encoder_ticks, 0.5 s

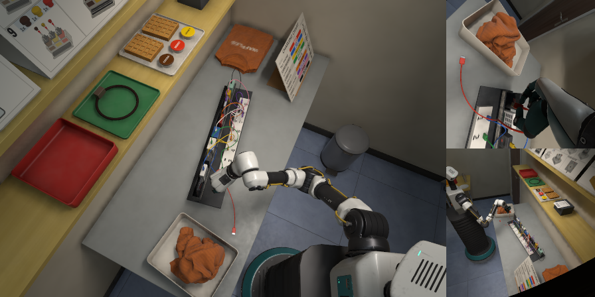R joints 16 43 119 48 -92 -35, 465 -378 228, 17 -39 -91, 66 73 -18, 2, tips 18 34 107, 19 57 108, 7 44 65, -10 42 58, -22 41 53. Torso joints 420. Base. Camera 437 31 1352, 2 -45 -89, -100 -9 2
2227,2540,3401,2592,1001,1645,2,18,34,107,19,57,108,7,44,65,-10,42,58,-22,41,53,420,0,0,2048

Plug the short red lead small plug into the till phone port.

2248,2550,3286,2704,1152,1357,0,18,40,103,20,51,105,7,45,63,-10,43,57,-21,41,52,420,0,0,2048
